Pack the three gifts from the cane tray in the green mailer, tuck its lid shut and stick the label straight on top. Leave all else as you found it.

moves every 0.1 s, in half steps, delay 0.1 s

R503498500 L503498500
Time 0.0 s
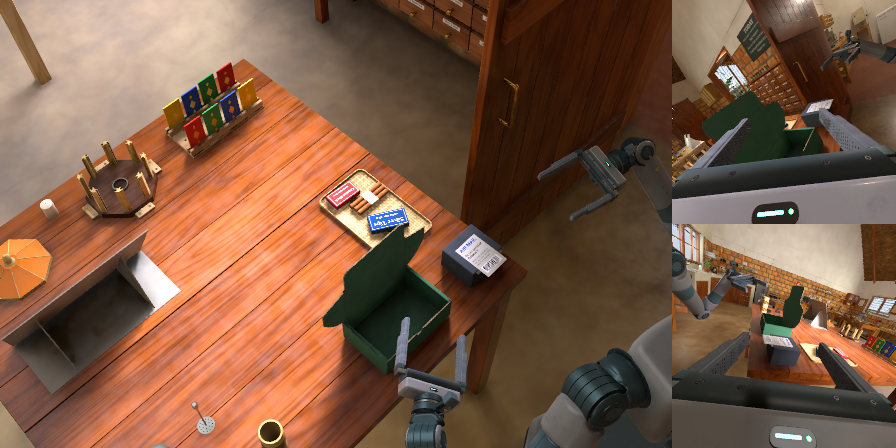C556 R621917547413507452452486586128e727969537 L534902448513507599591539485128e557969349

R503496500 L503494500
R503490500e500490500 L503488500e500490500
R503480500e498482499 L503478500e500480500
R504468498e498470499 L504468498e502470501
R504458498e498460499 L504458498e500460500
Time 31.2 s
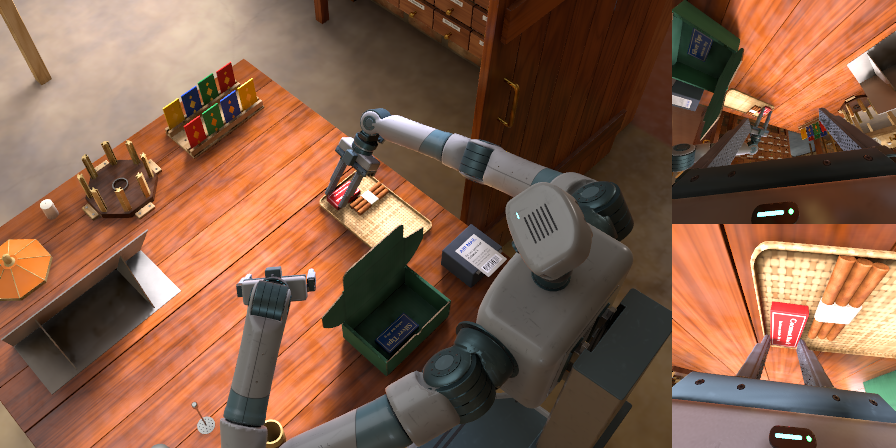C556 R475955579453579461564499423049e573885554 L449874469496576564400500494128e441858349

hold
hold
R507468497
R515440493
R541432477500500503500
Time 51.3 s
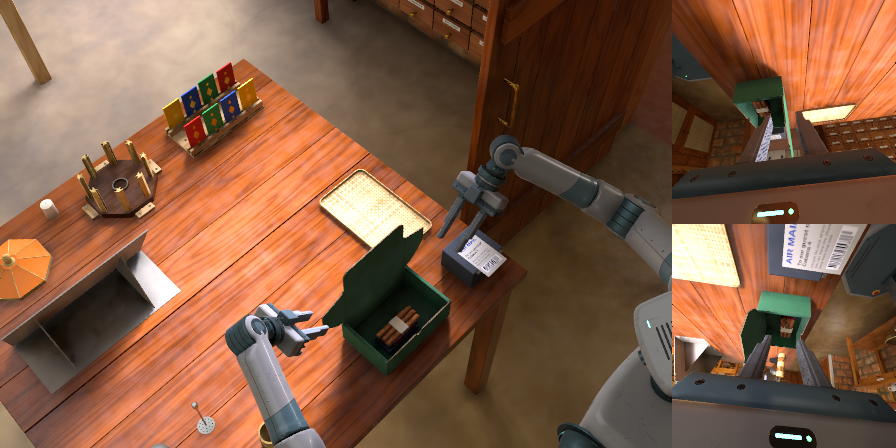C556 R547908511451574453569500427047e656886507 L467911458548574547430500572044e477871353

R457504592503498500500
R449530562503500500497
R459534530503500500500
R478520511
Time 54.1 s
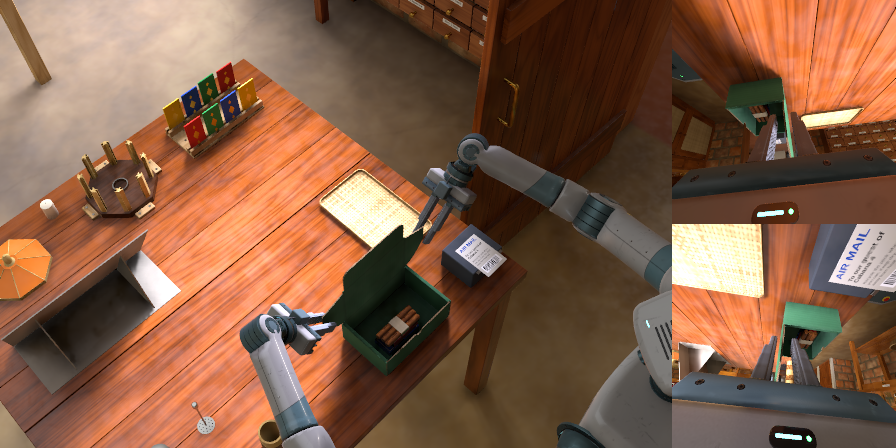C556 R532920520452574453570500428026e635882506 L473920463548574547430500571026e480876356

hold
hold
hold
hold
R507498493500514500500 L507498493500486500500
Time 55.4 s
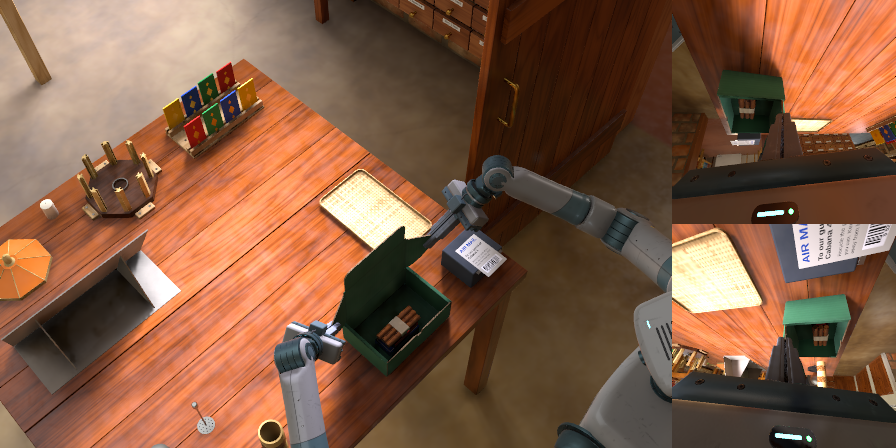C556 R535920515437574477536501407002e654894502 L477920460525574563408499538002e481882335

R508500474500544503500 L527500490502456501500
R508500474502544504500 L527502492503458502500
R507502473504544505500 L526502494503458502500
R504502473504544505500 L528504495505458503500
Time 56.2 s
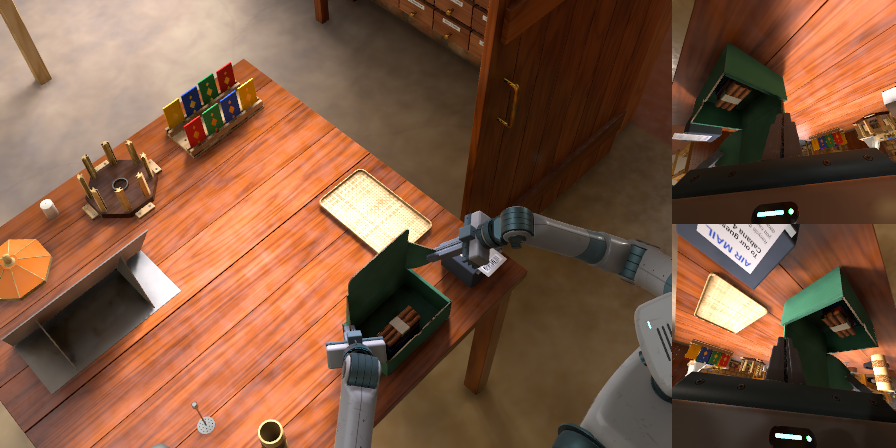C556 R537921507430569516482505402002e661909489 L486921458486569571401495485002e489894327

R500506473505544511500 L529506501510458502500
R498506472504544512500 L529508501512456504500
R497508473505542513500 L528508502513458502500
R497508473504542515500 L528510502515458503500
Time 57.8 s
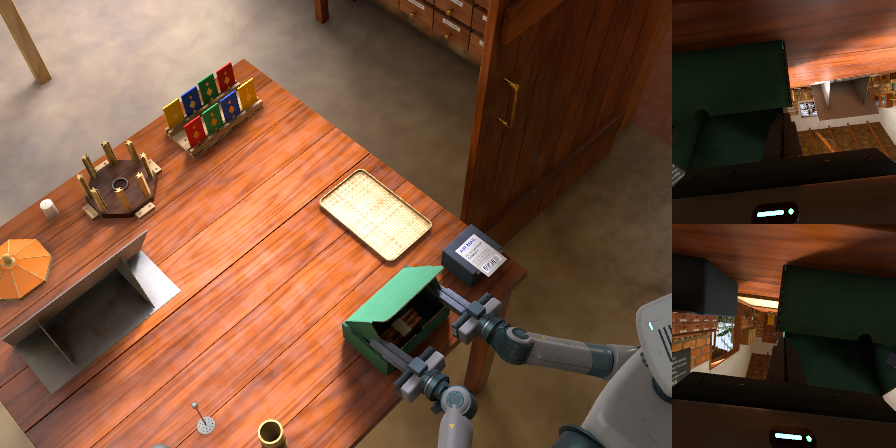C556 R537934493433516572427498432002e666936435 L500933457429516569430502428002e535929326

L504504498
hold
hold
hold
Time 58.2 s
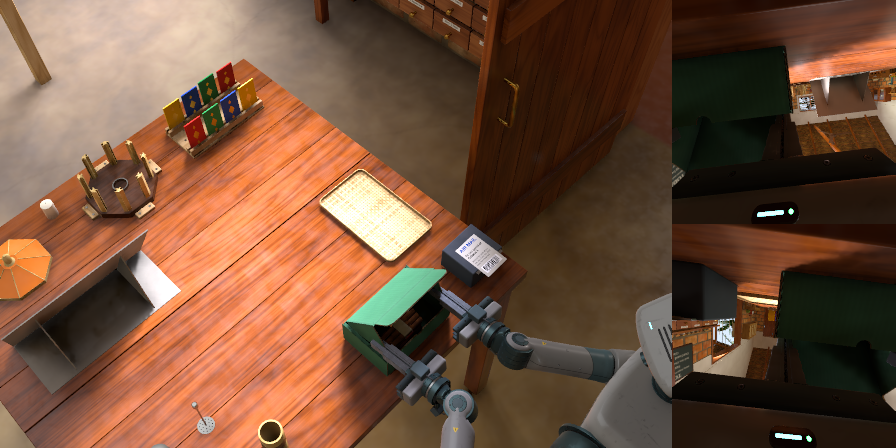C556 R538935493432512573427498432002e667936433 L500934456429512569431502428002e537930326

R503498500500500500516
hold
R504498498
hold
R510498490
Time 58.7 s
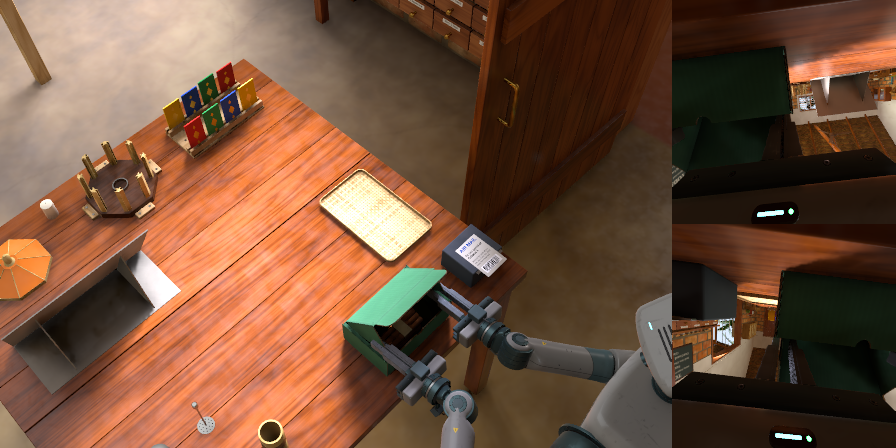C556 R538934493432512573427497432018e667936433 L500934456429512569430502428002e537930325

R522496476
R538492460
R547488450
R555482470502494490500e557494509
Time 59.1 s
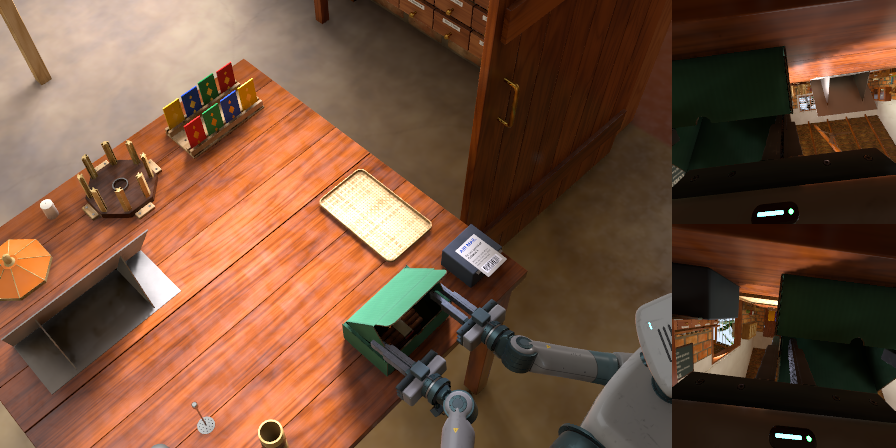C556 R541934490432512573427498432018e670936430 L500934456429512569430502428002e537930325

R561472518507484473500e574474593
R558456560511472456503e577448679
R548442578515464444500e563420727
R527434566515460440507e533398736
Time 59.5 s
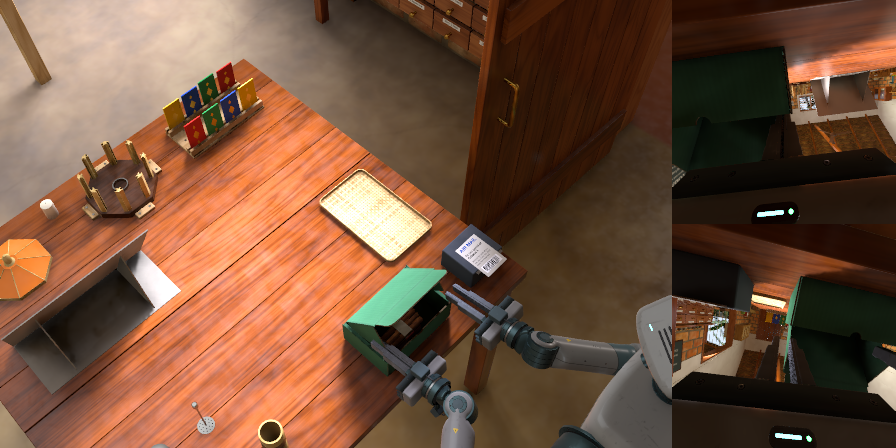C556 R550930490429519568432509427021e681933441 L500934456429512569430502428002e537930326

R506428543516458435500
R490422525516458435507
R478418514516458435500
R473414508514458434507
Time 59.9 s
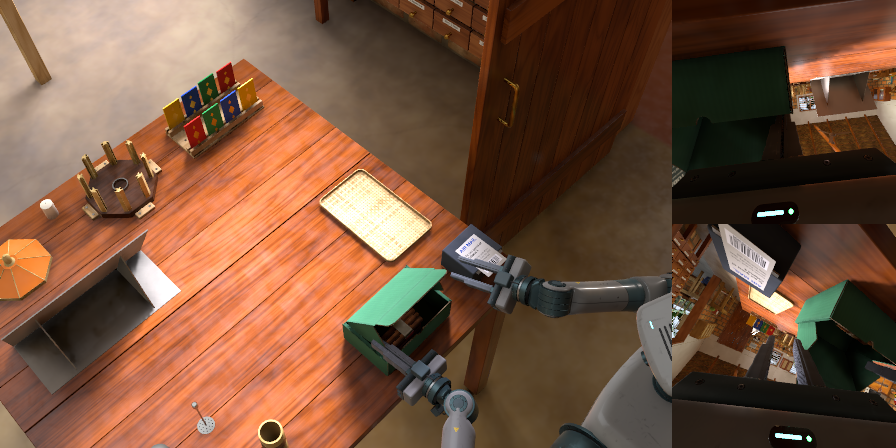C556 R553919499425539554459536416035e683916478 L500934456429512569431502428002e537930325

R470410508516458433500
R469410503516458433507
R466416496514458434500
R455426481515460437508
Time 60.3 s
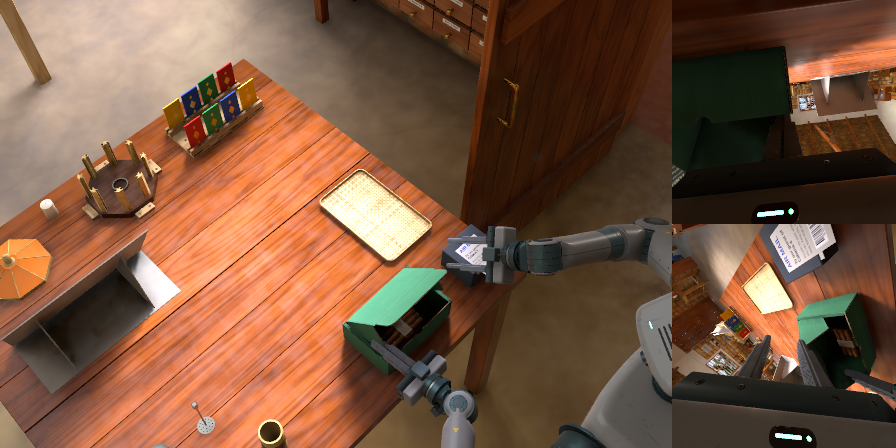C556 R548905501433562541497553415049e665895501 L500934456429512569431502428002e537930325

R438436464514462442500
R420450444512466448507
R410464430512470452500e325402495
R405476419509472455506e334380489
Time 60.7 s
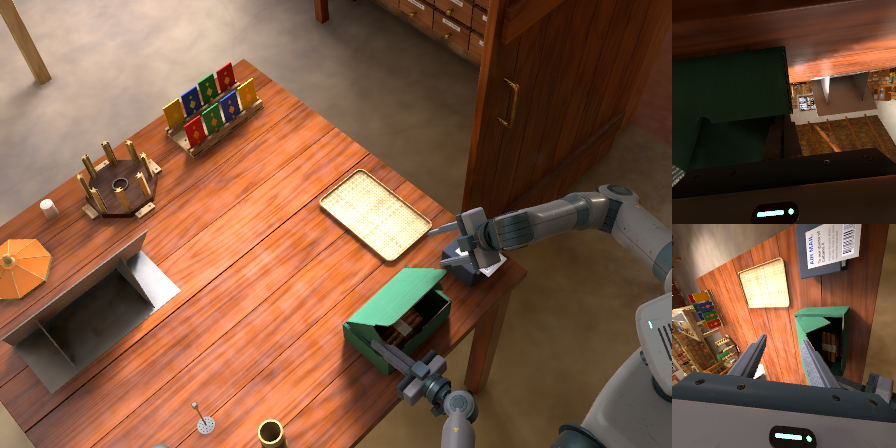C556 R538894496450579534535555424064e639876509 L500934456429512569431502428002e537930325

R407484417510474458500e346358482
R413496415509480467500e362380467
R422510413505488479500e385434451
R442516425e418480453
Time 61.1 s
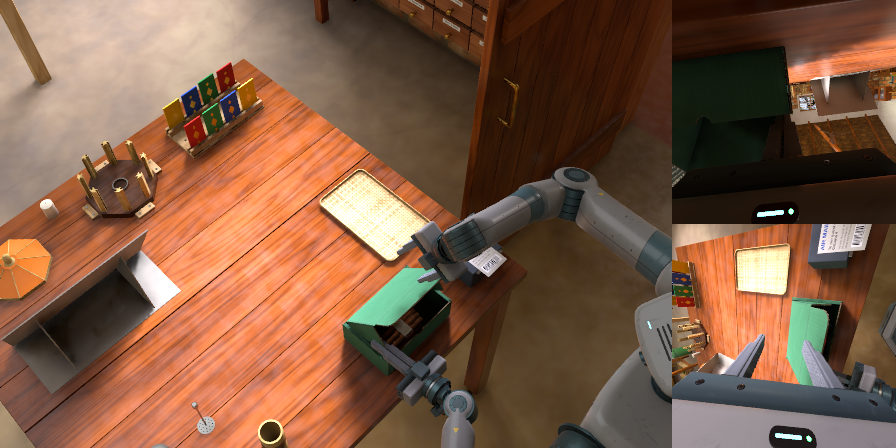C556 R521891482466588533559547434070e611855506 L500934456429512569430502428002e537930325

R467512453e457502470
Re487502491
hold
hold
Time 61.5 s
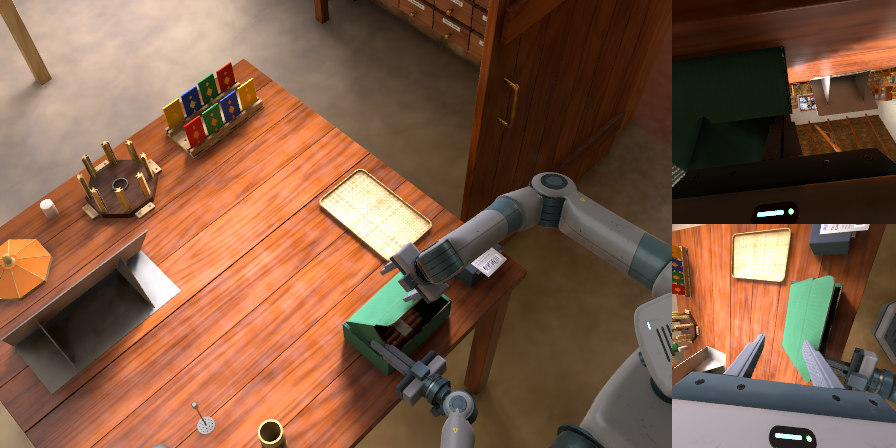C556 R514893472469589533562545436070e601852500 L500934456429512569430502428002e537930325

hold
R506510495
R512522489
R520532482
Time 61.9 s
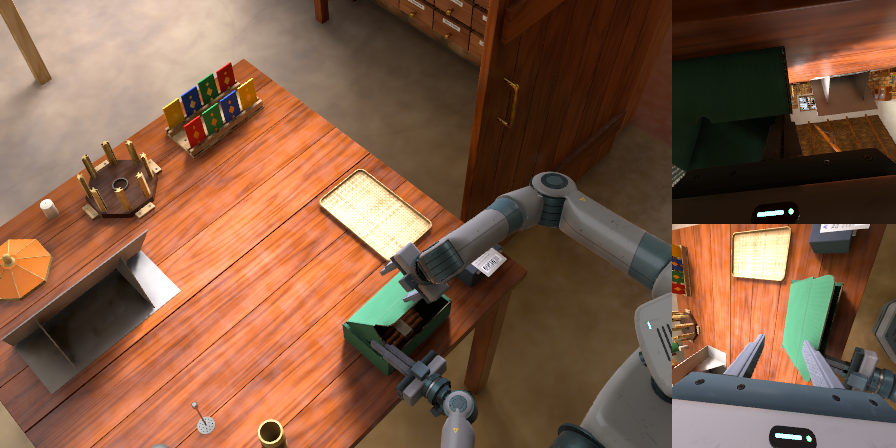C556 R514894472469589532562545436070e601853500 L500934456429512569430502428002e537930325

R522532479
R522536479
R520540482
R516546484
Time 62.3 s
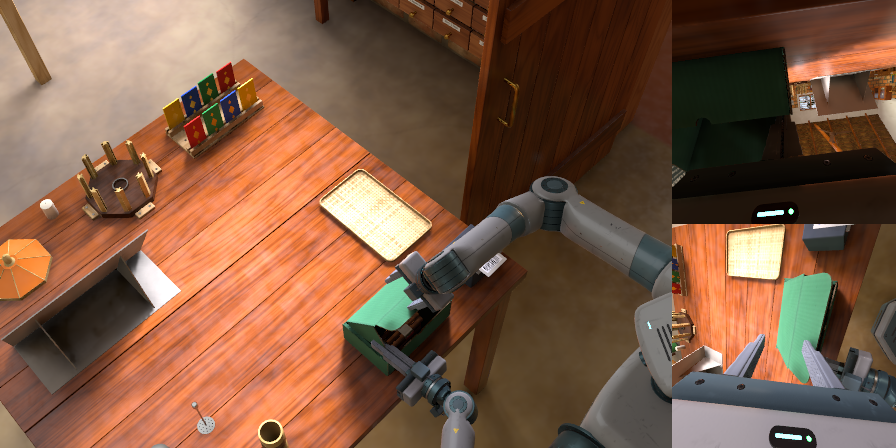C556 R517899469468589533562545436069e602857500 L500935456429511569430502428002e538930325

R512550489
R505550496
R500550503500500500497
R495548507
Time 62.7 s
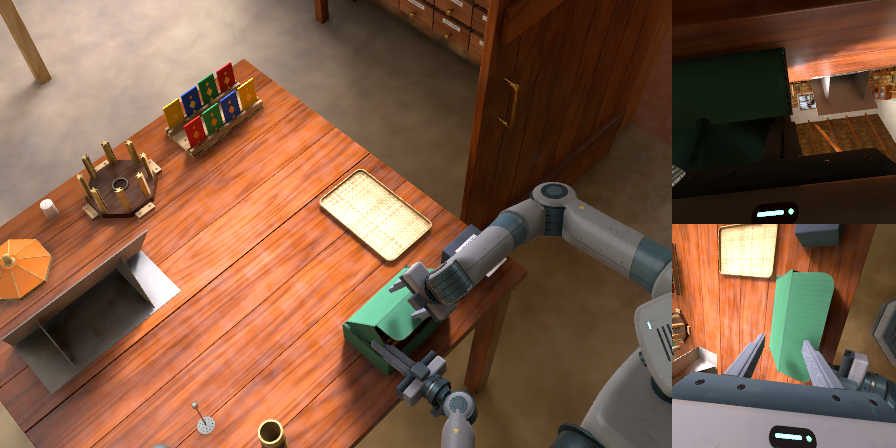C556 R518907468468589533562545436069e604861499 L500935456429511569430502428002e538930325

R493546510500500500491
R492542511
R492534511500500500512
R499512504
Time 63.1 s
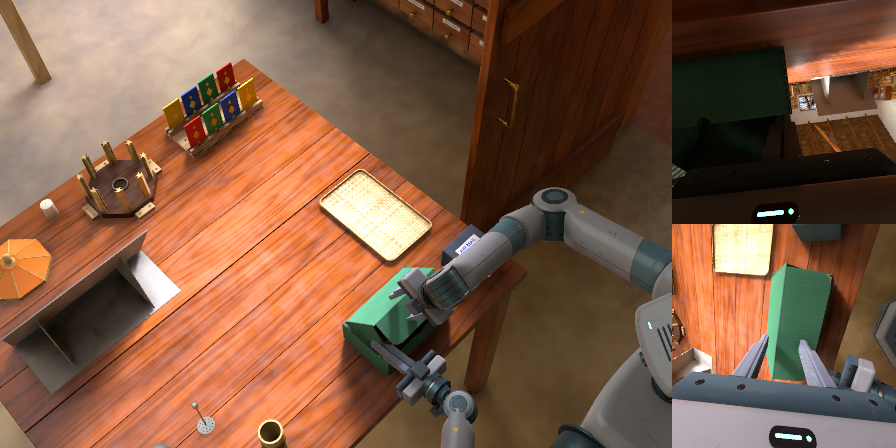C556 R517914469469589532562545436057e605865498 L500934456429511569430501428002e537930325

R506486495 L503498500500502497516
R512462489
R514450488 L505498496500500497500
R511460491 L516496484
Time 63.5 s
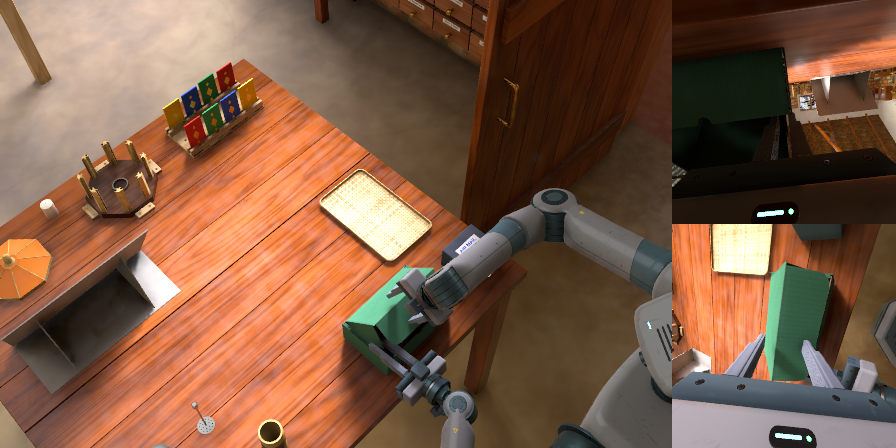C556 R517914469469589532562545436069e605865498 L500935456429511570430502429018e537930325

L531494470
L545490456
L545488446500502500500e510496451
L506482439494514498500e454468426
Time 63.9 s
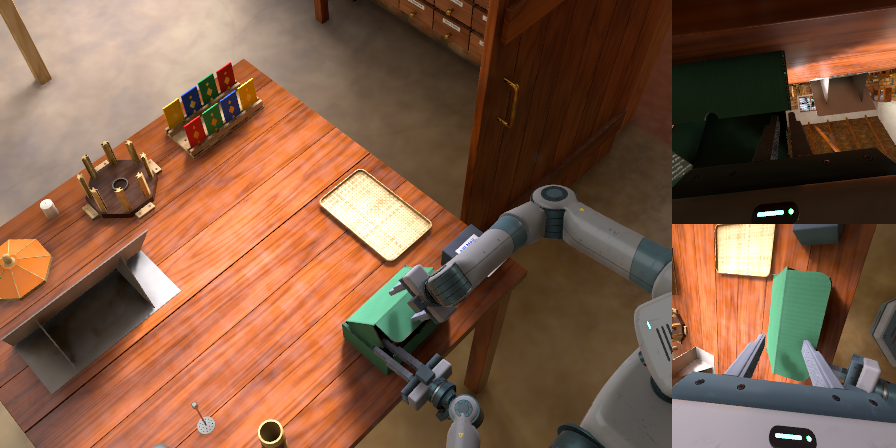C556 R518909468469589532562545436069e604863499 L504934452429512569430502428018e540930322

L459478440489528495497e387430406
L426476455483540493500e336390407
L420476475477550491496e312360427
L433480502471552492500e315348461
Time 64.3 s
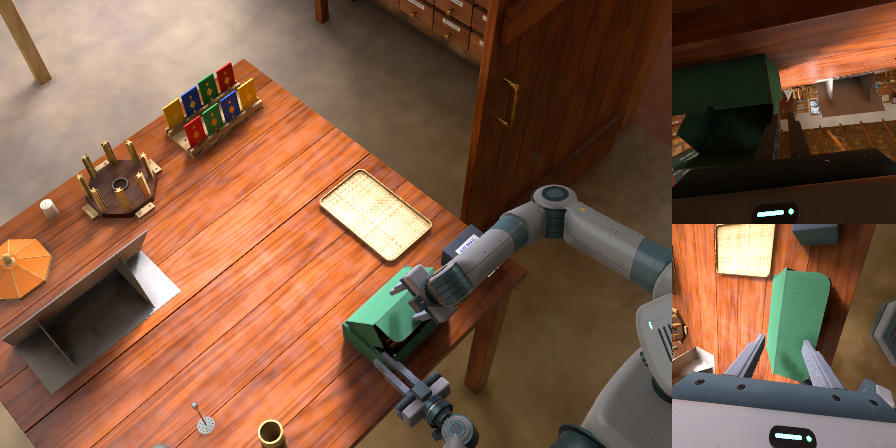C556 R519909468469589532562545436069e604863499 L501931443439518577422501438015e526921307

L449484518468554490497e329344490
L462488530468552490500e356354514
L467492533468548490500e384370526
L473492535470546491495e404382540
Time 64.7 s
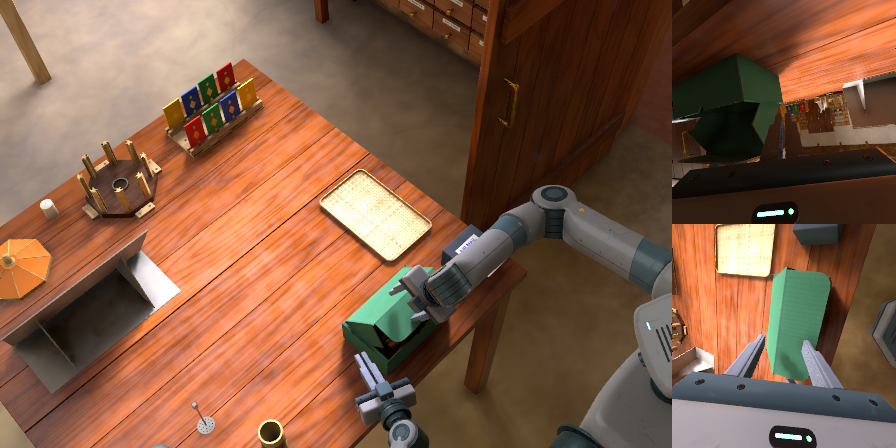C556 R518909467469589532562545436069e604863499 L491929445466535587406497465005e497896303

L476494534473542493500e418394547
L481494533477538494500e429402553
L484496533479534495500e439408560
L485496531480534493500e444408566
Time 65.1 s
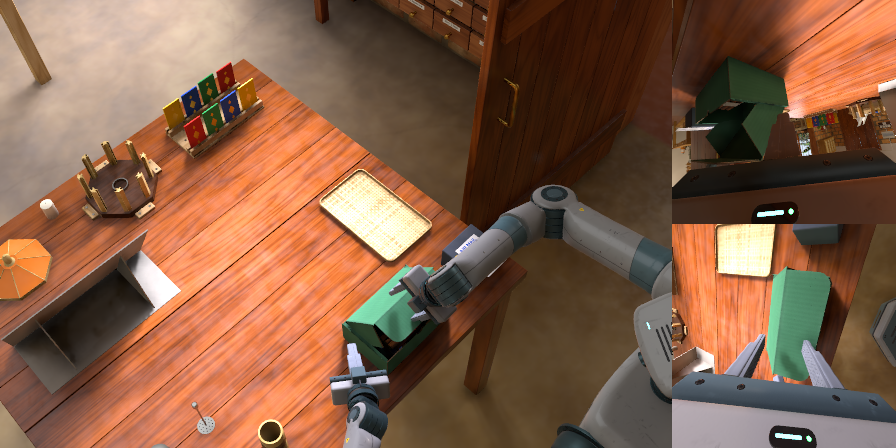C556 R518909467469589532562545436069e604863499 L486928450490550586401497490000e483878309

L489498534483532496500e451412570
L490502535487530498500e458418578
L491504538489528502500e465426581
L488504538490528503500e476446576
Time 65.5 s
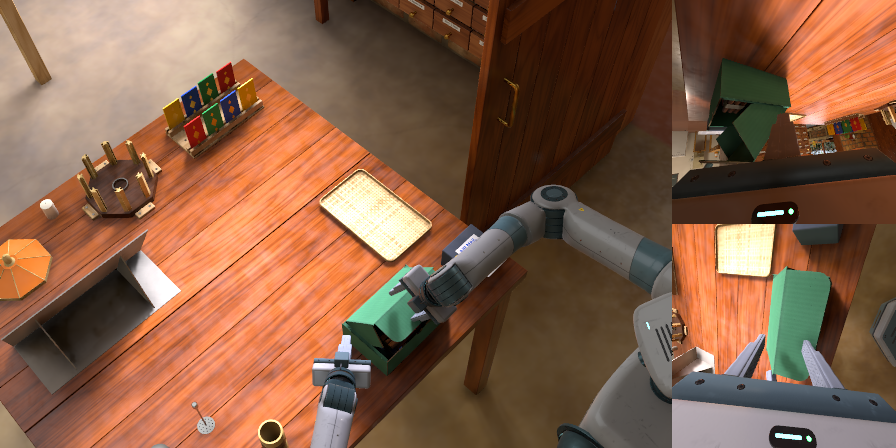C556 R518909467469589532562545436069e604863499 L483929456507558581400500509000e474864320

L490502539492526504500
L489506546490530503500e502516570
L494512561489540505500e515552594
L496518575488550504500
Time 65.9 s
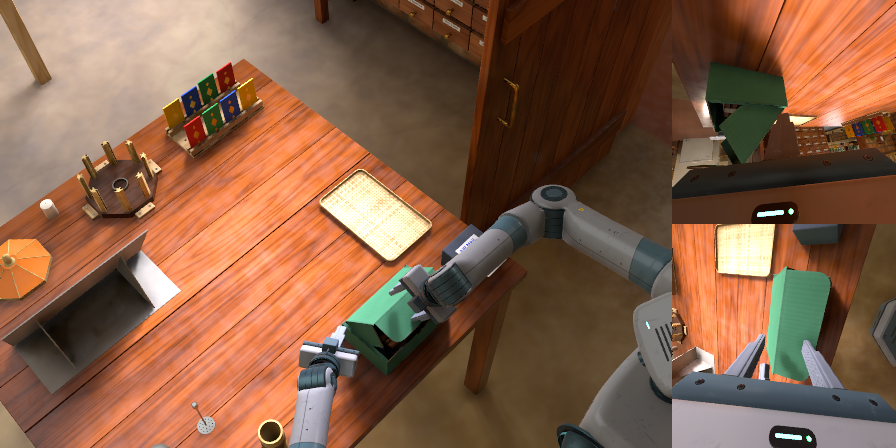C556 R518909467469589532562545436069e604863499 L480930463518563576403498525000e471858332

L507528583488556504500
L519540584489556502500
L542556579493546503500
R503500500 L563566566496536502500
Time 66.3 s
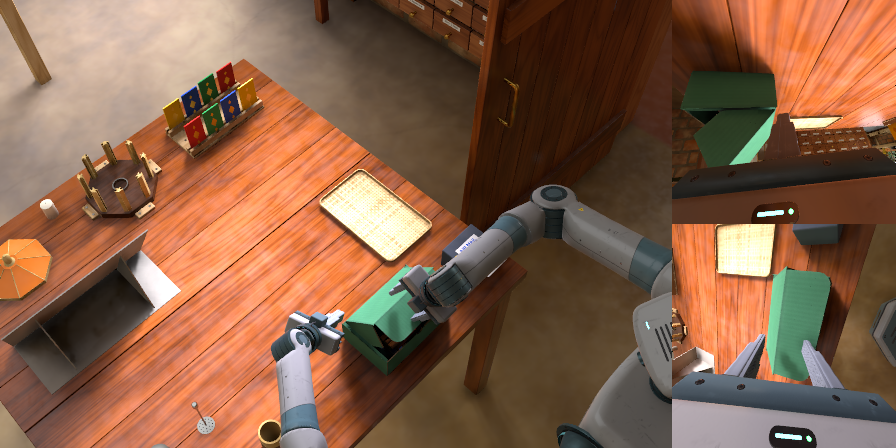C556 R518909467469589532562545436069e604863499 L480935476539568562415500553000e476868355

R500510503 L563556539498522503500
R497524505502500501496 L545532512
R494534508 L521510495
R491536509502500501492
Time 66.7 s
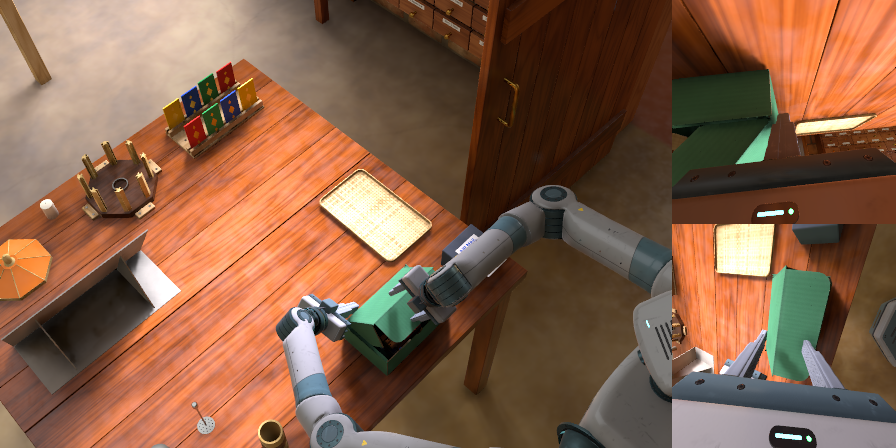C556 R518910468469589532562545436065e604864499 L489944485549569553426501567000e484874371

R491532509
R491528509499500502489
R493524510
R494522508
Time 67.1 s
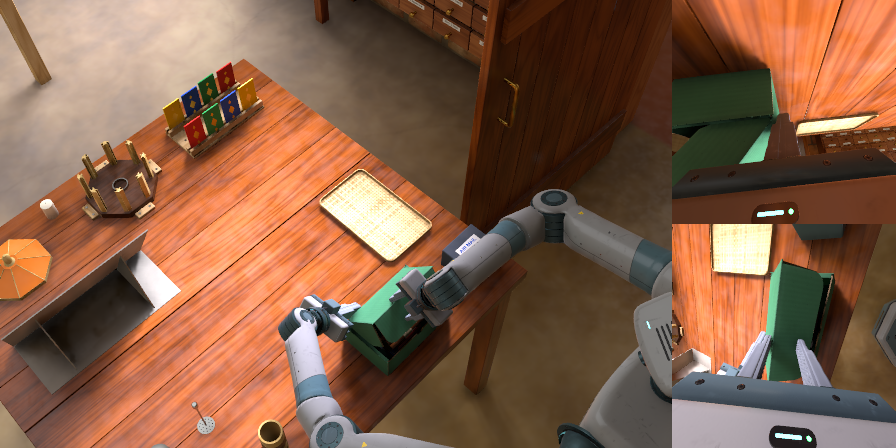C556 R517916469469589533562545436047e605867498 L489944485548569553426500567000e483873371

R498518506
R500510503
hold
hold
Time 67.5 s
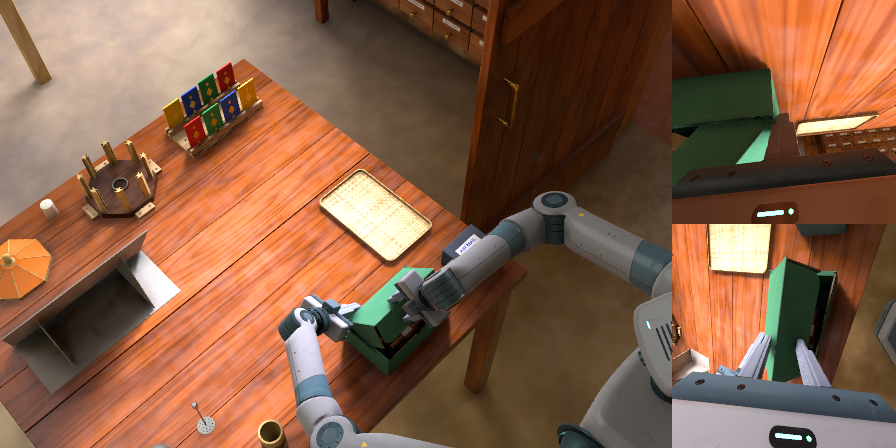C556 R516919470468589532562545436046e606868498 L489944485548569553426500567000e483873371

R504508498508500506500
R509516494512500511500
R512522489518500515500
R514524488521500519500
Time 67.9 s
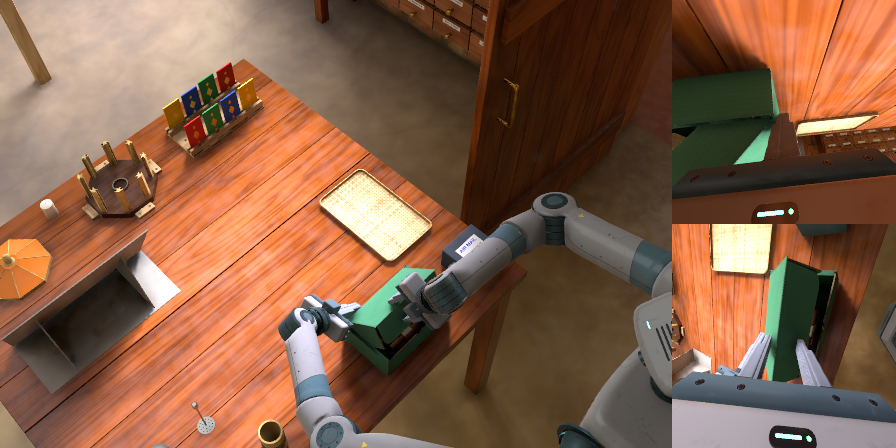C556 R516920470466588535561548437046e606869498 L489944485548569553426500567000e483874371

R514528488522500521500
R514530488521500522500
R512530489521500522500
R511530491521500519500 L504502498
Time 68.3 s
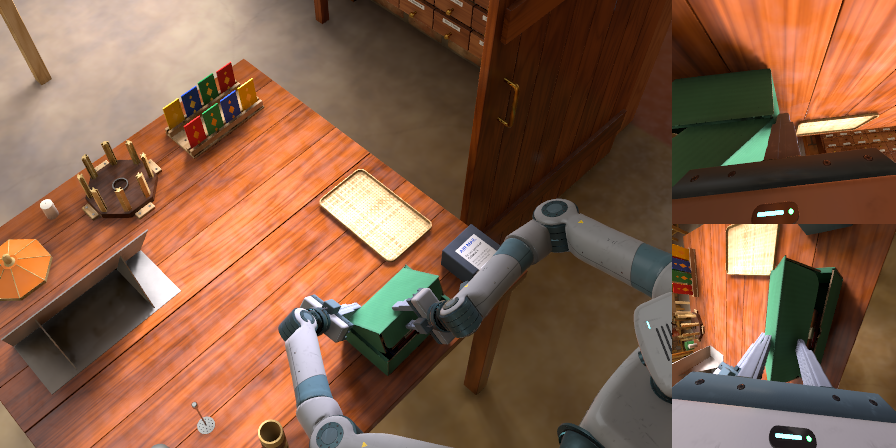C556 R518925468457578545555562444047e608875496 L489944485548570553426500567000e483874371

R511528491521500519500e508528489
R509528491519500518500
R507524493514500515500
R506518495509500509503
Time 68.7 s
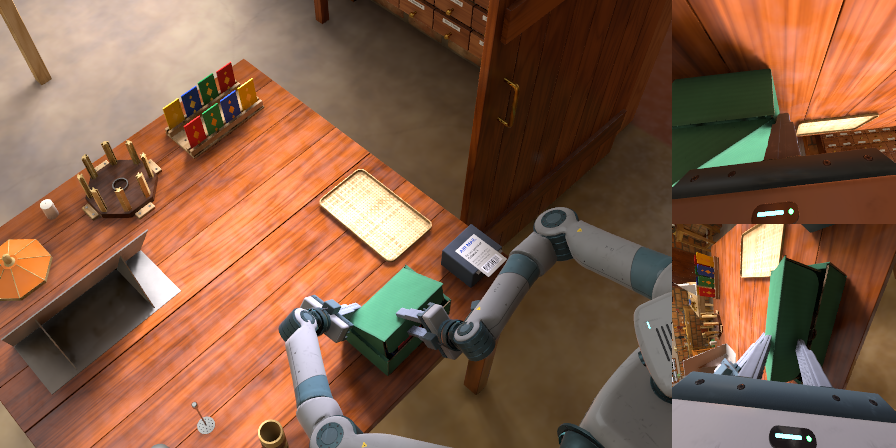C556 R520930466448567553547575452047e610880494 L490944484548570553426500567000e483874371

R506512495495500497500
R509510491484500484505
R511506491474500474500
R512508489467500470504
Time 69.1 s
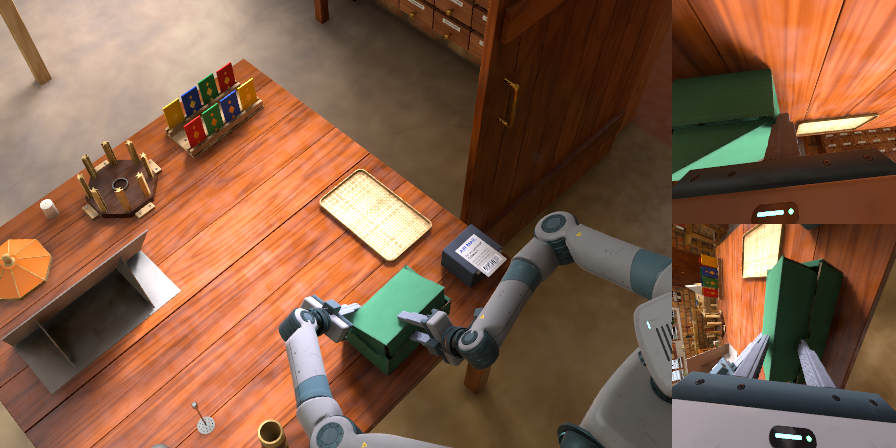C556 R521932465448566554546575452054e611882493 L490944484548570553426500567000e483874371

R514510488464500467500
R514512488464500467500
R514514488466500469500
R514518488469500471500
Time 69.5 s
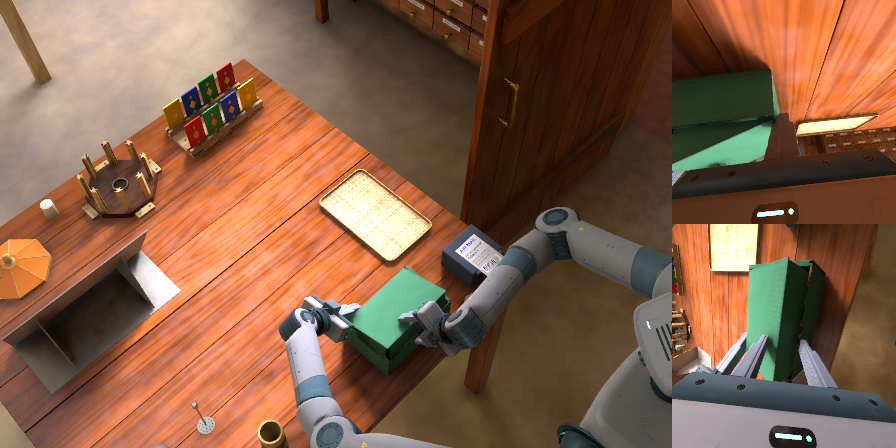C556 R523934463462584539558555440058e610879495 L490944484548569553426500567000e483874371

R512522489476500478500
R509528491485500487500
R506530495493500493500
R505528496
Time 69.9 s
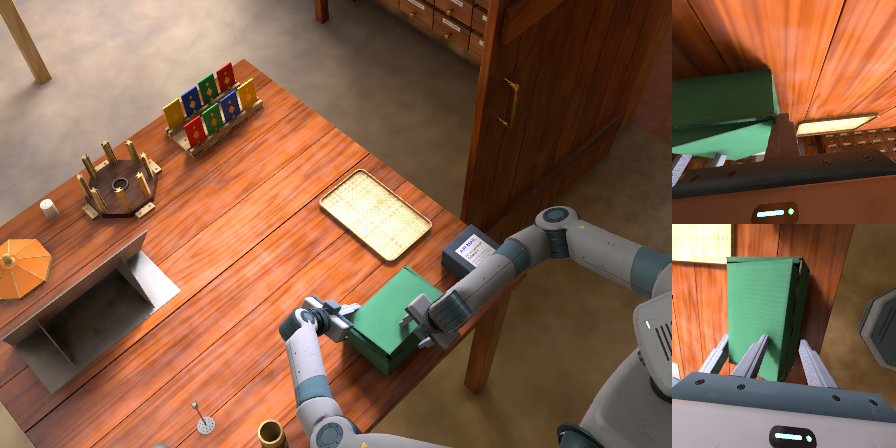C556 R524938462475593526565536433058e609879495 L490945484548570553426500567000e483874370

R504524498498500499503
R504518498
R503512500
hold
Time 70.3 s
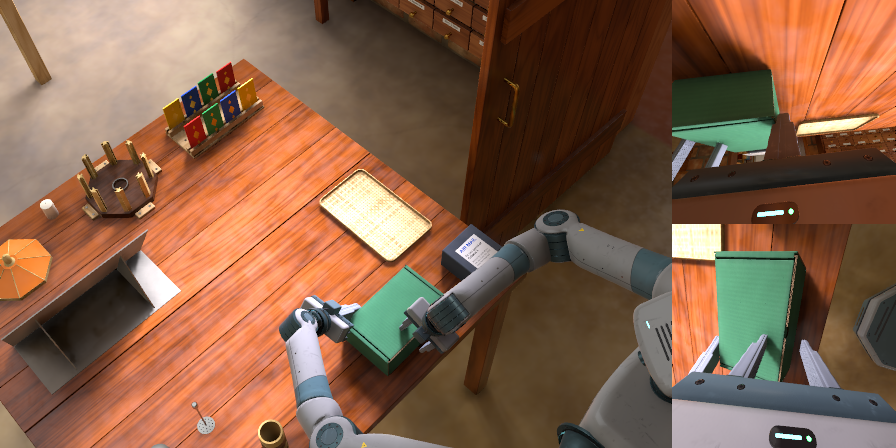C556 R524942461476594525565534433061e610881494 L490945484548570553426500567000e483874370

hold
hold
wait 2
R509466504500500500500e498478513 L495478497
R518436510503500502492 L487456494e487474498
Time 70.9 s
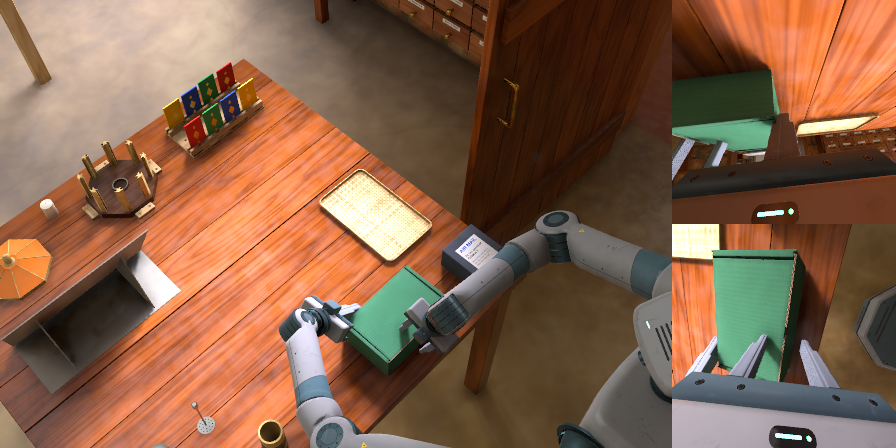C556 R524943461476594525565534433061e610881494 L490945484548570553426500567000e483874370

R538422526514500512500 L481436492e481464492
R558436539522500521494 L484432489e482466490
R578450552529500528500 L494436484500498500500e482468477
R587456561531500529494 L503442478500494500500
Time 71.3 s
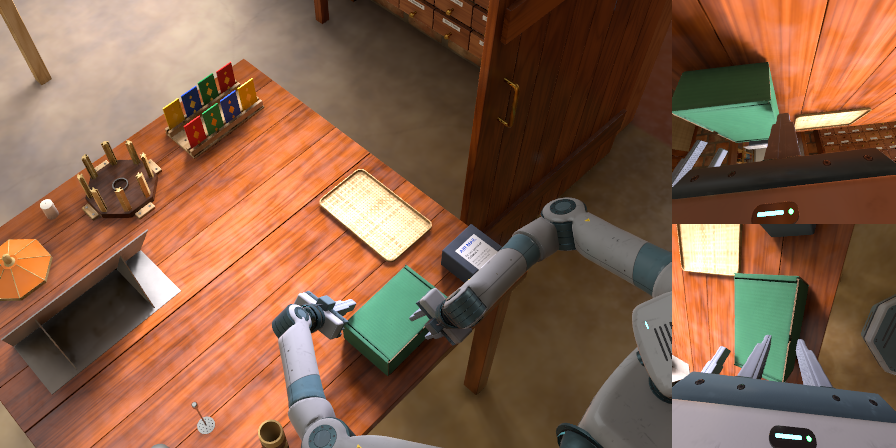C556 R531932466469589532562545436047e614876499 L486935483548570553425500567000e480869368

R593464563533500530500 L512452469499490502500
R596470562533502530495 L519460462499488502500
R603478562531502529500 L526466460499488502500
R607486563528502527495 L529472462499488502500
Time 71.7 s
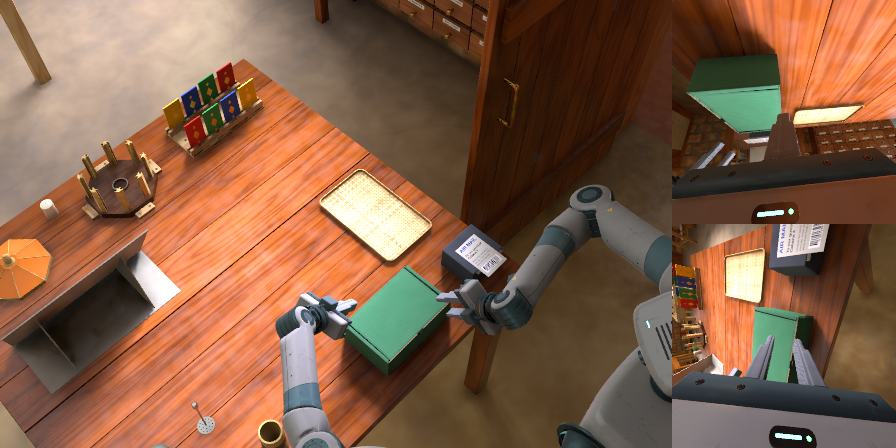C556 R546926477454575548552567446036e631876507 L488927478544570556422500562000e476863359

R612494564527500524500e641502526 L523480474
R614504563526500523495e645498519 L514488488
R614508563524500522500
R616512562524502522496
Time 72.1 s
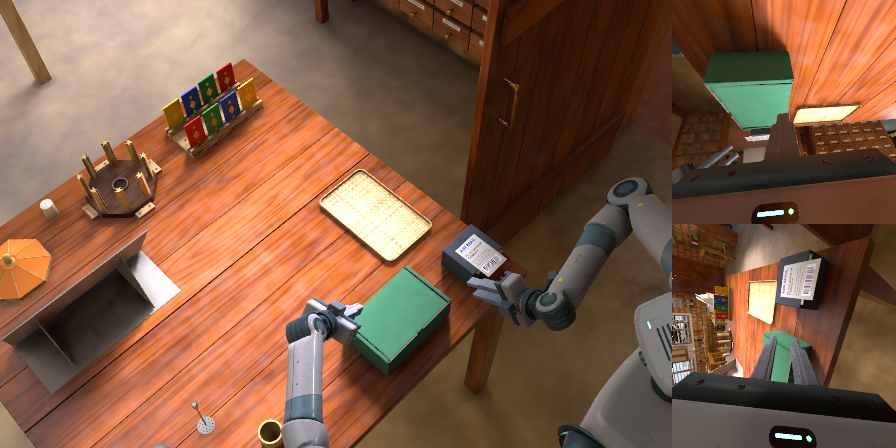C556 R565925488444559558541581458026e655877512 L491924474541571557419499558000e473860352

R615512559524502522500
R610512555522500521500e644482486 L502498497
R578506538515500513500
R541502519
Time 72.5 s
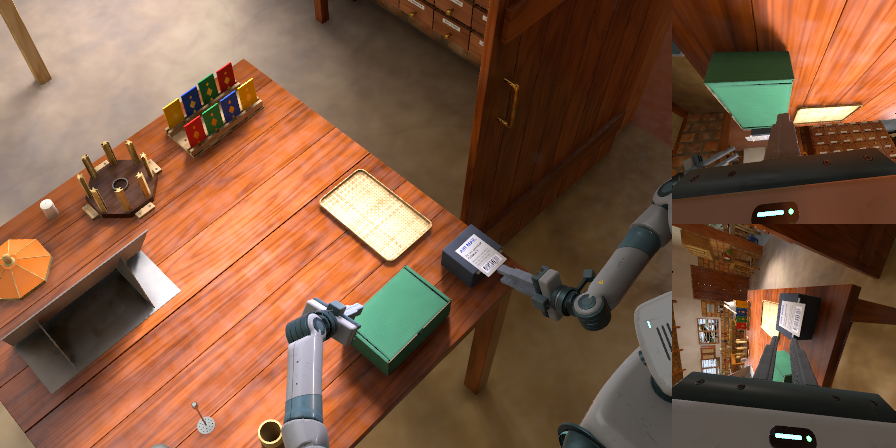C556 R584928499438543565530590469022e682876511 L491924474541571557419500559000e473861352

R511500505503500502500
hold
hold
hold
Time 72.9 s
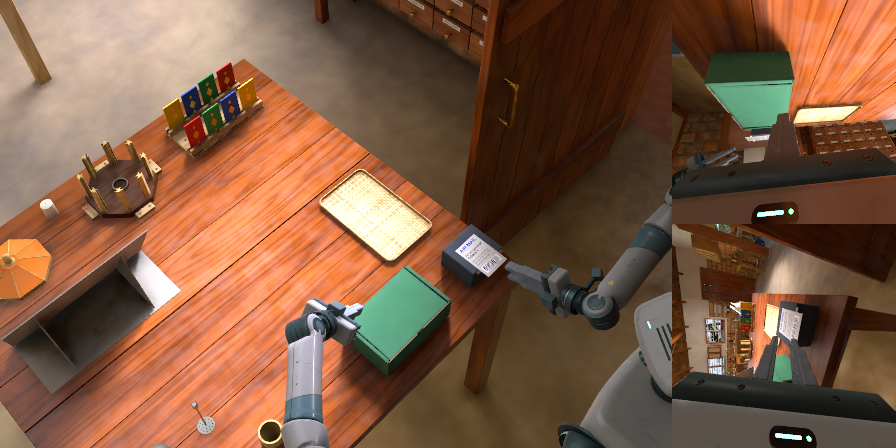C556 R587928500437541566528591471022e688874511 L491925474541571557419500559000e473861352

R500520510510500510500
R497542522521500519500
R494560533526500526500
R493558534528498527497
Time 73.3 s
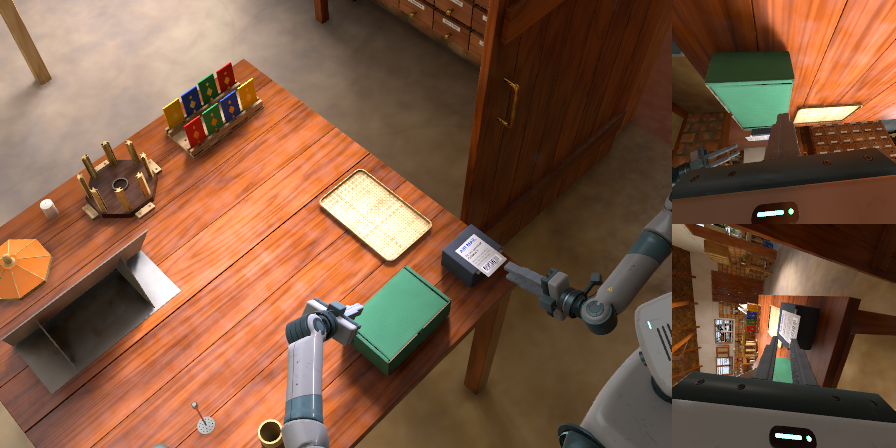C556 R586932503435532569522595477022e689877509 L491925474541571557419500559000e473861352

R488548531524498524500e482542480
R485536528519498518500
R478520528514498512500
R478512528509500509500
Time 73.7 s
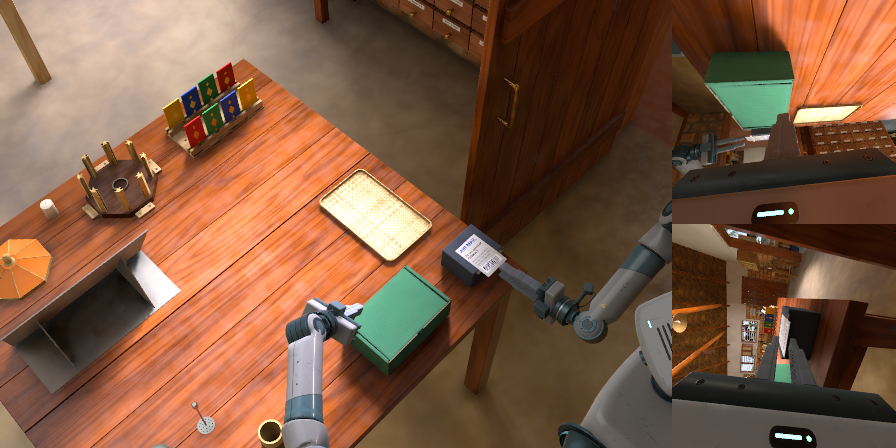C556 R584940508431513571509599491019e687885505 L491924474541571557419500559000e473861352

R483504520
hold
hold
R500498500500500500481
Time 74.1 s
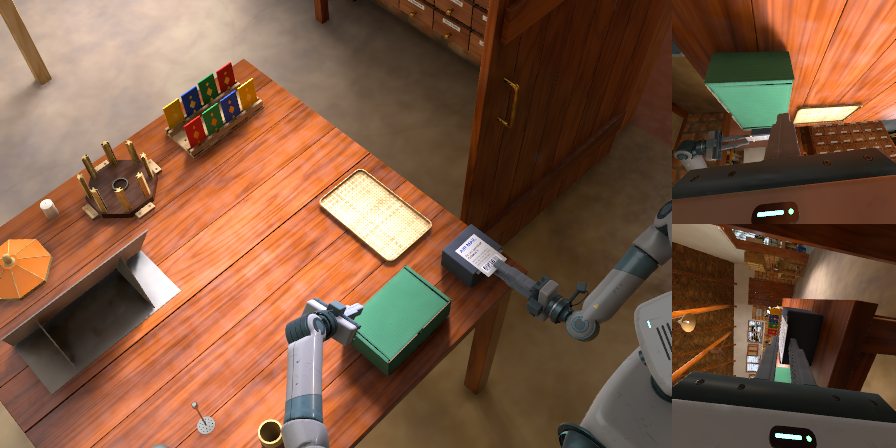C556 R581942512431509572506600493019e684887505 L491925474541571557419500559000e473861352

hold
hold
R501500498
hold
